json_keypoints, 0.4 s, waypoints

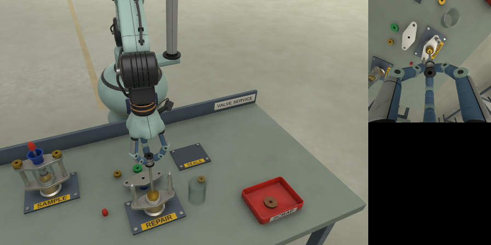R 598 -118 1042, 1 0 -100, 100 -2 1, 20, tips 0 -18 146, 16 9 146, -15 9 146. Base. Camera 1126 -243 1566, -73 31 -61, 40 92 0
{"arm": {"points": [597.0, -117.9, 1162.4, 578.4, -118.1, 1042.2, 618.4, -118.8, 1042.7], "thumb": [0.0, -18.1, 145.8], "index": [16.0, 9.2, 145.7], "middle": [-15.3, 8.6, 145.7]}, "base": [0.0, 0.0, 0.000]}

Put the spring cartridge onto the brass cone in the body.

{"arm": {"points": [597.2, -118.3, 1109.3, 585.9, -118.6, 989.2, 611.3, -119.1, 989.4], "thumb": [0.0, -11.8, 143.3], "index": [5.8, 3.6, 140.9], "middle": [-6.0, 3.9, 141.6]}}
